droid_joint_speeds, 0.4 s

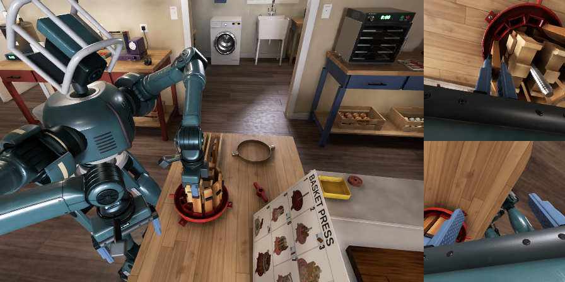R joints 134 61 -125 118 -70 85 85, 385 -272 1003, 1 1 -100, -57 -82 -1, 106. L joints 122 1 -121 87 -54 66 85, 433 -40 955, 0 0 -100, -27 96 -1, 11. Torso joints 344. Base. Camera 665 -440 1504, -31 73 -61, 93 38 -2

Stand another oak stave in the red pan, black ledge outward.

[0.00, 0.00, 0.00, 0.00, 0.00, 0.00, 0.00, 0.04, -0.03, -0.01, -0.03, 0.00, -0.03, -0.04, 0.01, 1.00, 0.000, 0.000, 0.000, 0.000]
